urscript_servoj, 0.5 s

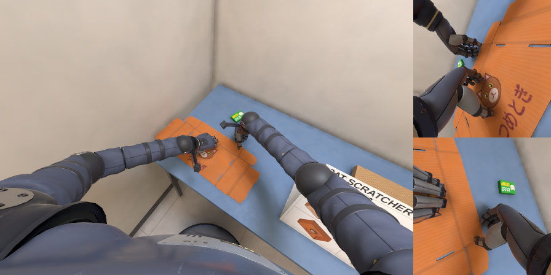R joints 45 3 -60 43 33 -59 25, 580 -49 26, -34 -10 -93, 91 20 -36, 34, tips 15 23 125, 20 75 126, 4 70 125, -12 71 122, -28 73 109. L joints 31 31 -70 80 22 -30 4, 521 104 18, 26 14 -95, -58 81 -4, 75, tips 13 1 124, 22 -90 126, 4 -90 125, -12 -91 122, -27 -93 108. Torso joints 853. Base. Head 12 57. Camera 113 11 771, 53 11 -84, 21 -98 0
servoj([0.7904, 0.0459, -1.0412, 0.7493, 0.5771, -1.0314, 0.4448]) # right
rq_move(164) # right
set_thumb([0.015, 0.023, 0.125]) # right
set_index([0.020, 0.075, 0.126]) # right
set_middle([0.004, 0.070, 0.125]) # right
set_ring([-0.012, 0.071, 0.122]) # right
set_little([-0.028, 0.073, 0.109]) # right
servoj([0.5492, 0.5390, -1.2253, 1.4008, 0.3898, -0.5187, 0.0689]) # left
rq_move(55) # left
set_thumb([0.013, 0.001, 0.124]) # left
set_index([0.022, -0.090, 0.126]) # left
set_middle([0.004, -0.090, 0.125]) # left
set_ring([-0.012, -0.091, 0.122]) # left
set_little([-0.027, -0.093, 0.108]) # left
set_torso([0.853])
set_base([0.000, 0.000, 0.0000])
set_head([0.2094, 1.0002])

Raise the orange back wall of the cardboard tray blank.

servoj([0.7944, 0.0400, -1.0390, 0.7322, 0.5816, -1.0204, 0.4361]) # right
rq_move(175) # right
set_index([0.022, 0.069, 0.125]) # right
set_middle([0.004, 0.071, 0.125]) # right
set_little([-0.027, 0.073, 0.109]) # right
servoj([0.5500, 0.5334, -1.2226, 1.3936, 0.3883, -0.5189, 0.0658]) # left
rq_move(93) # left
set_thumb([0.029, -0.007, 0.125]) # left
set_index([0.021, -0.091, 0.126]) # left
set_middle([0.004, -0.091, 0.125]) # left
set_base([0.000, 0.000, 0.0010])
